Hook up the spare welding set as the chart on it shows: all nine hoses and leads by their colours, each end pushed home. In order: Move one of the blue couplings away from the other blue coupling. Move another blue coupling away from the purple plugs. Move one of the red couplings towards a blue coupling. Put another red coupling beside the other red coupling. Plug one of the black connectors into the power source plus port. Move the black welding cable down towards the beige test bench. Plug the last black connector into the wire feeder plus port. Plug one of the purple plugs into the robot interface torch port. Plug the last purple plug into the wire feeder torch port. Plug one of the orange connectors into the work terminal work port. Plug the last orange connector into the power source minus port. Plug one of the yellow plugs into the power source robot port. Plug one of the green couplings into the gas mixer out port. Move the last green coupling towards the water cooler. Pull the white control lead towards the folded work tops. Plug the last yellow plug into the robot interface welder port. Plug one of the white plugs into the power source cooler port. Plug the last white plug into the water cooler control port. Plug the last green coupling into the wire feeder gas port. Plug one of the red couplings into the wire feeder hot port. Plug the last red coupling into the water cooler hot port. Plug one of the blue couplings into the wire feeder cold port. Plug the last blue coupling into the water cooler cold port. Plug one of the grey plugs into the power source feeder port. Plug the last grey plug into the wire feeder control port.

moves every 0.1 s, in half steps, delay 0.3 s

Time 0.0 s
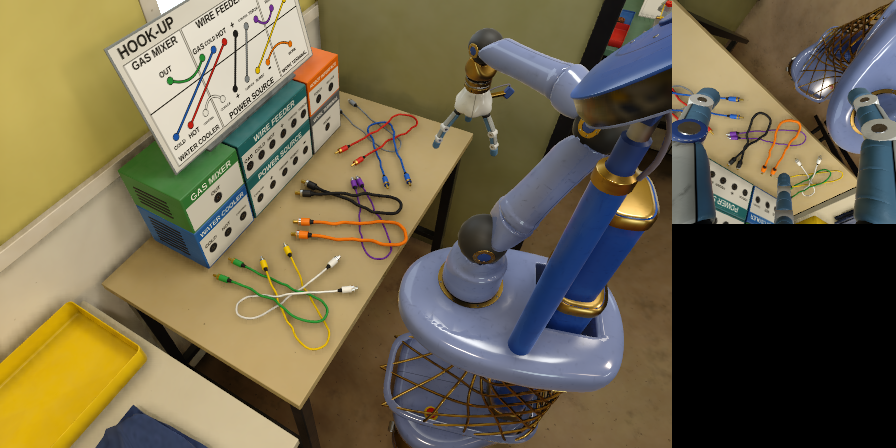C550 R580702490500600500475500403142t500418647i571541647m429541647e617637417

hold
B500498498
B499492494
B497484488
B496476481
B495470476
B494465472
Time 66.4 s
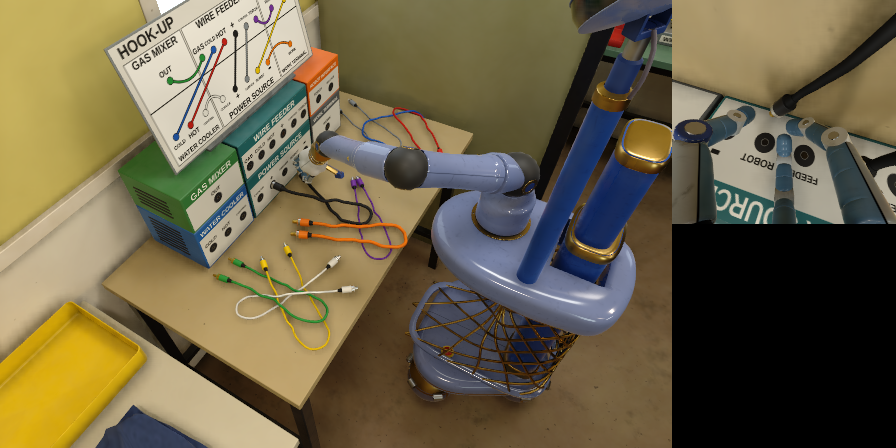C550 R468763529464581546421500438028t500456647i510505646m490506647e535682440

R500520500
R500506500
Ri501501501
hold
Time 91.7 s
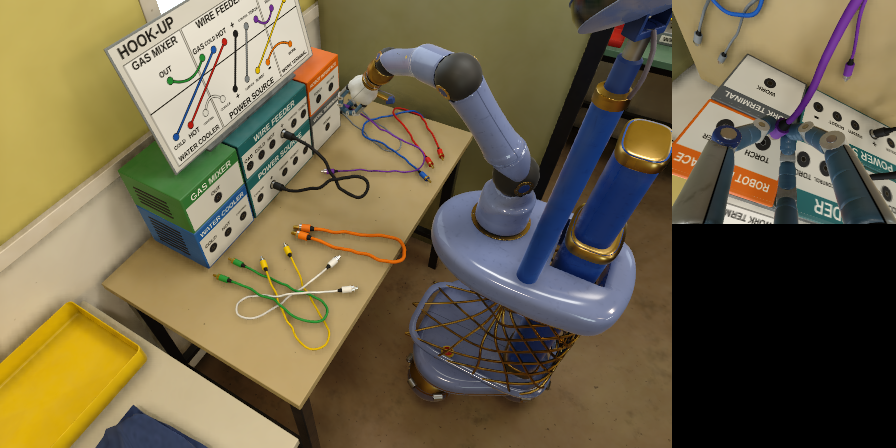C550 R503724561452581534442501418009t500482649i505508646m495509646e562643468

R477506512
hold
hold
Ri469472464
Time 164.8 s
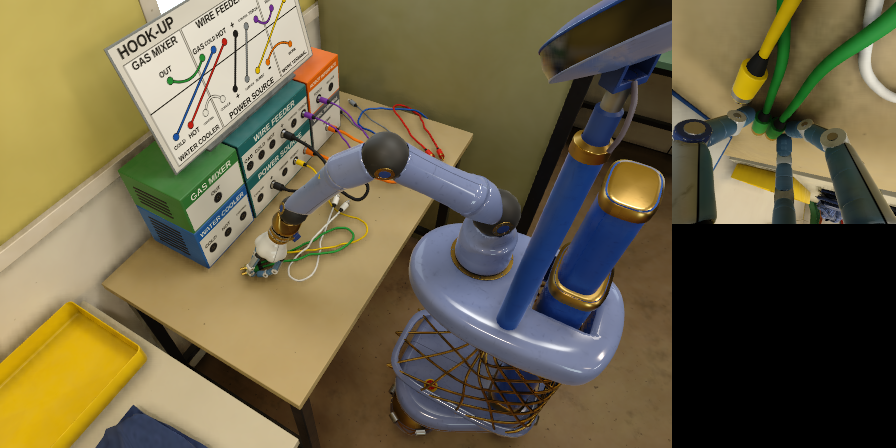C550 R438774440450586488524500403027t500457646i508506646m490506647e523662430

Rt500517501i503496502m509493497
Ri500493501m510492497
Ri497491500m509492497
Ri494488498m510488495
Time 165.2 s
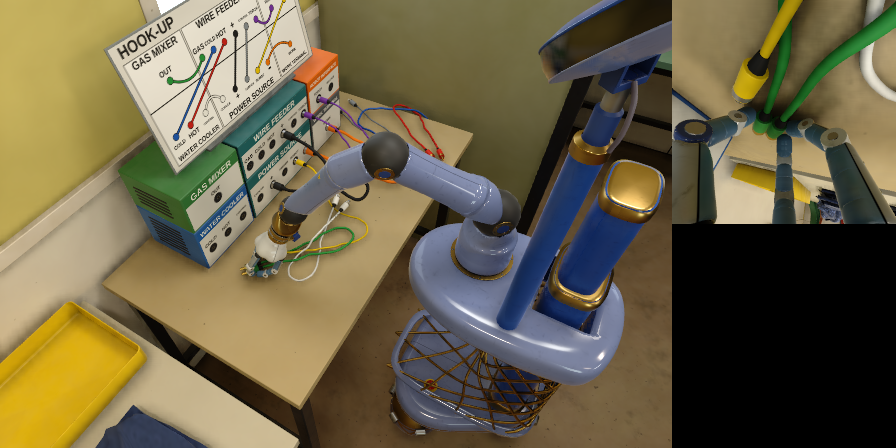C550 R438774440450586488523500403026t500458646i509506646m490506646e523662430

Rt500514498i492486495m512485492
Ri491485491m512483489
Ri494487493m509484491
Ri497489494m506486492
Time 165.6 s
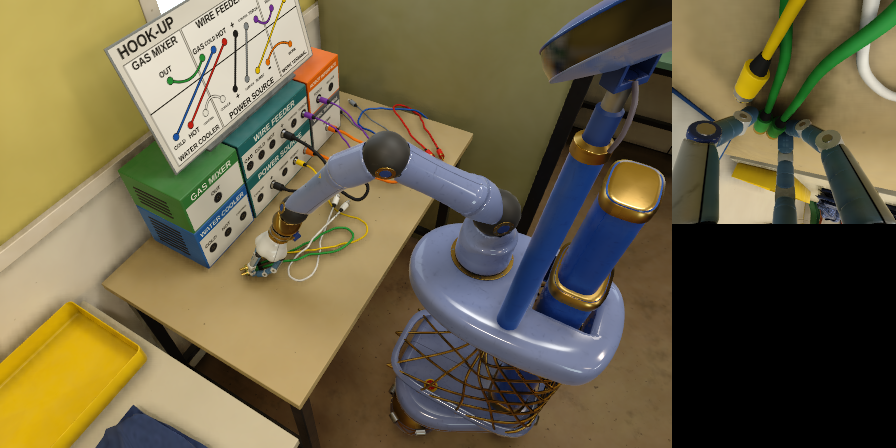C550 R438774440450586488524500403022t500460650i507505649m493506648e523661430

Ri499492495m505488493
hold
hold
Ri496501498m501499498
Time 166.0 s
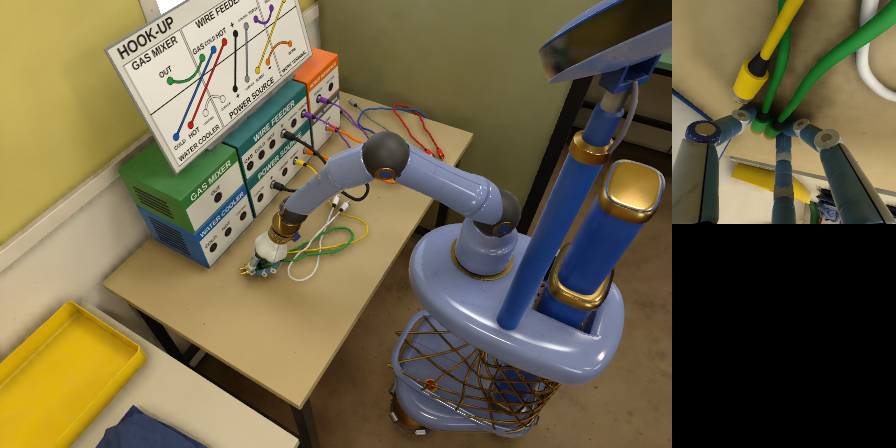C550 R438774440450586488523500403022t500457650i507502647m493503647e523661430

Rt500515497i500502500m500499499
R498486500t500523493i488494493m512492493
R500460498t500533487i475482479m527481478
R500440500t500541480i464475462m536474461
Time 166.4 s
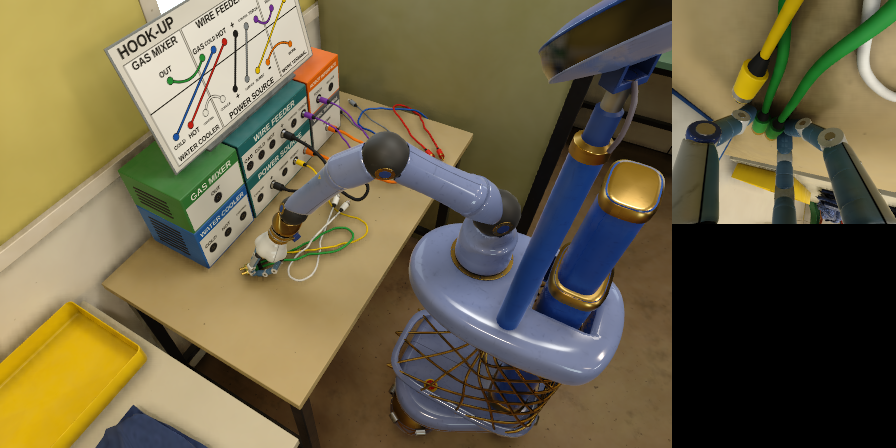C550 R438774440450586488523501403023t500458650i508503646m494504646e523661429

R500438500i465482466m534482466
R500454500t500518489m534487468
Rt500518490i465488469
Rt500493506i498507504m500507504
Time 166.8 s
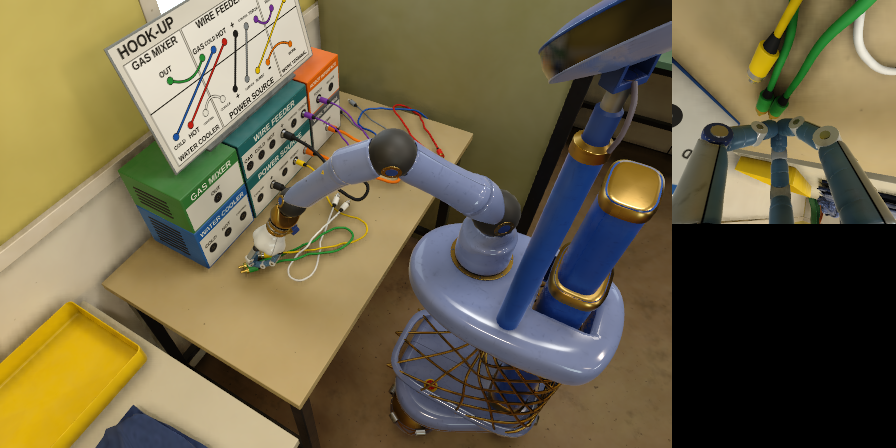C550 R438766440450586488523500403003t500485641i506495643m496495643e526658427

hold
R500498500t500496504
Rt500501502
Rt500504501
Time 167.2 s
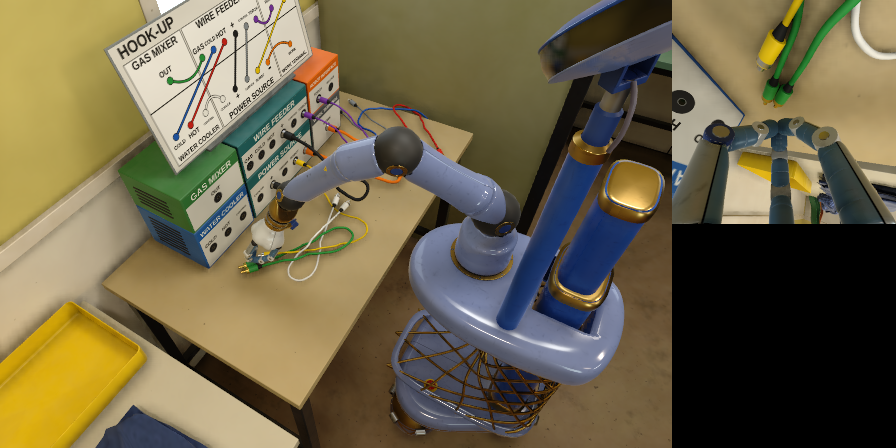C550 R438761440450586488523500403003t500485642i506496644m496496644e528656426

Rt500505500
Rt500493500i503504499m496504499
Rt500484500
Rt500483500i503503499
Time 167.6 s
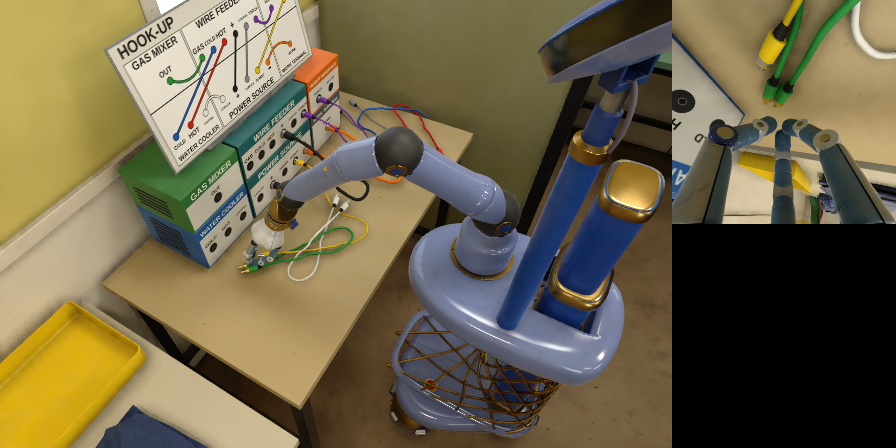C550 R438761440450586488524500403004t500483647i507502648m494502648e528655426

Rt500481500
Rt500487500
hold
hold
